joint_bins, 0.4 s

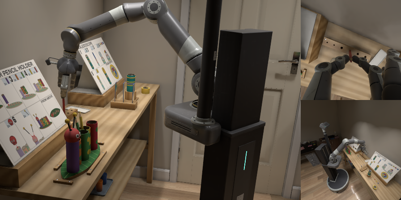R joints -17 39 28 80 -36 65 61, 611 397 149, 12 13 -98, 85 -52 4, 5, tips 0 -16 175, 30 110 169, 0 12 178, -30 110 168. Torso joints 666. Base. Camera -850 1088 612, 73 -62 -29, -63 -77 4

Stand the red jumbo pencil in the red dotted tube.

128 113 137 122 121 159 122 0 128 127 128 128 129 128 128 128 128 128 120 132 128 128 128 128
